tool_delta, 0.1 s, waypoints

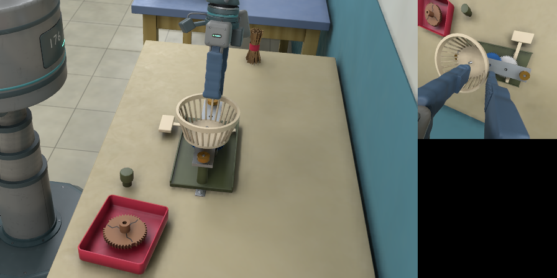R 45 613 987, -4 96 -27, 17 27 95, 35. Camera 771, 3 60 80, 100 -5 0

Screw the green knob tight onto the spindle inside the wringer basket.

R520479475496497487500
